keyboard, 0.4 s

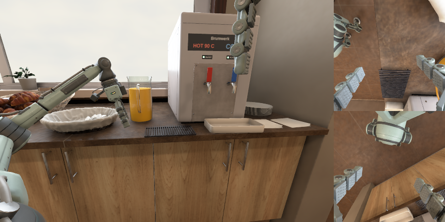R 144 -1 130, 0 100 0, -77 0 63, 116. L -171 197 526, 31 95 0, -30 10 95, 116. Camera 255, 0 26 96, 100 0 0

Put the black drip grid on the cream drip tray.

L> d55 f14 w12 i4 e9 l1
